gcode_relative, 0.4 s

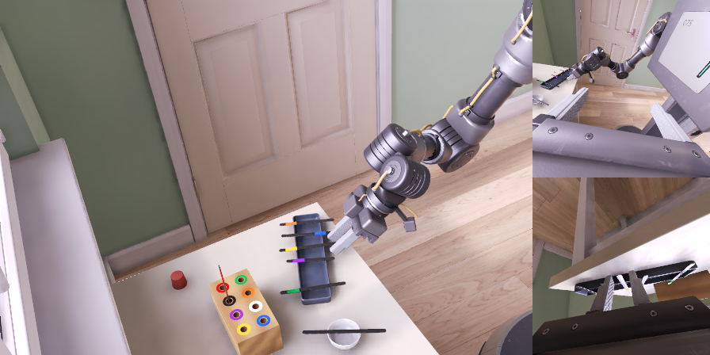R 539 -296 23, 64 -24 -73, 35 94 0, 28. L 343 148 289, -23 -94 -27, -97 22 4, 110. Camera 922 511 948, -23 -74 -63, -91 40 -13

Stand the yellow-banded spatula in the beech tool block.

T1 G91 G1 X-0.1 Y-0.3 Z-0.4 A-0.1 B0.0 C-0.1 S0.8
